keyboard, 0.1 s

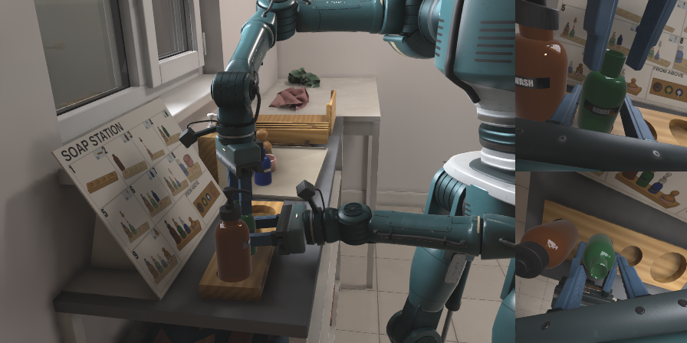R -48 350 785, 0 100 0, -38 0 93, 46. L -48 409 781, -98 12 17, 17 -1 99, 53. Base. Camera 1315, -2 35 94, 100 5 0

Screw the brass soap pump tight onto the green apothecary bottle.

R> a1 r13 w15 q3 L> x39
